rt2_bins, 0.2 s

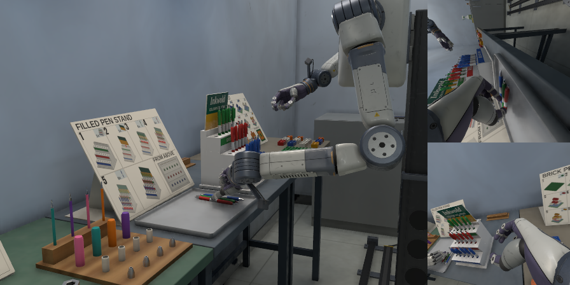R 390 -250 1072, 5 82 -57, 99 -11 -8, 30, tips 15 24 124, 24 69 126, 7 69 125, -10 40 66, -22 39 60. L 436 264 848, 81 -9 -57, 11 99 0, 7, tips 15 -31 124, 15 -62 125, 7 -44 74, -9 -41 66, -21 -39 60. Base. Camera -65 1373 1221, 41 -89 -17, -91 -42 -1

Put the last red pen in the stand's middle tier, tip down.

0 128 128 128 128 128 128 173 128 128 128 128 128 128 128 128 128 128 128 128 128 128 128 128 131 123 128 128 128 238 128 126 128 128 130 128 128 128 128 128 128 128 128 128 128 128 128 128
